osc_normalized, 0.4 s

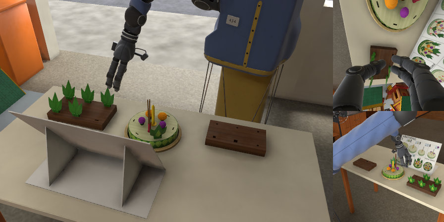R 763 -282 975, 33 -19 -93, 89 40 23, 12, tips 0 -18 176, 15 17 178, -15 17 178. Base. Camera 1451 359 1542, -69 -41 -60, -52 85 2

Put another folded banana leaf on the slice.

[-0.232, -0.361, -0.140, 0.073, -0.224, -0.208, 0.84, 0.000, 0.000, 0.000, 0.000, 0.000, 0.000, 0.000, 0.000, 0.000, 0.000, 0.000, 0.000]
